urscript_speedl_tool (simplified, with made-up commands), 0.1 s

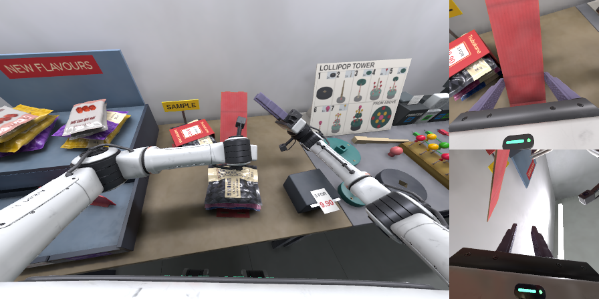R 122 279 481, -80 -49 35, -3 -56 -83, 40. L 34 466 382, 2 78 62, 100 0 -3, 109. Base. Camera 1280, 0 76 65, 100 0 0

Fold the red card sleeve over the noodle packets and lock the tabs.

right: speedl(in_tool([0.000, 0.000, 0.000, 0.00, 0.00, 0.00]), a=5)
right: rq_move(176)
left: speedl(in_tool([-0.006, 0.000, -0.047, 0.00, 0.67, 0.00]), a=5)
left: rq_move(45)
set_base([0.000, 0.000, 0.00])
